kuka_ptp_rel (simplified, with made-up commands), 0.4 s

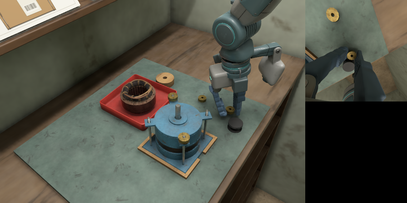R joints 44 39 110 -12 35 -144, 370 -373 40, -12 -5 -99, -93 -34 13, 23. Torso joints 248. Camera 412 180 545, 25 -70 -66, -96 -28 -6

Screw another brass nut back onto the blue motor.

PTP_REL {A1 -1.91, A2 -10.21, A3 1.45, A4 0.73, A5 6.62, A6 -14.97}
GRIP(0.1)
